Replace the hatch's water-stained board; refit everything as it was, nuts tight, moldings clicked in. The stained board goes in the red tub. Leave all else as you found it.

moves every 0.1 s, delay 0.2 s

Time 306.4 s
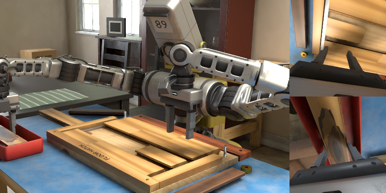C514 R389603536500600500575500566062e428559596 L524586498500600500433500574060e592549484

R500501500
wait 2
R500501500500500500510
R500501500500500500506
hold
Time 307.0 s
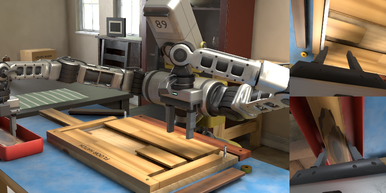C514 R389605536500600500575500566062e428559596 L524586498500600500433500574060e592549484

hold
R500493500
R500482500
R501472500
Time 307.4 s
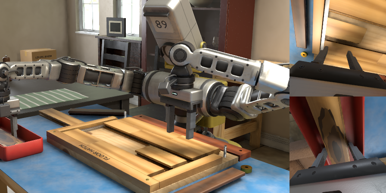C514 R389605536500600500575500566068e428559596 L524586498500600500433500574060e592549484

R501467500
R500469501
R502477502
R505486505500500500512
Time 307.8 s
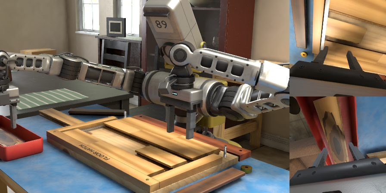C514 R389592536500600500575500566068e432554592 L524586498500600500433500574060e592549484

R510493511
R515498518
R521501524500499500500
R526503528
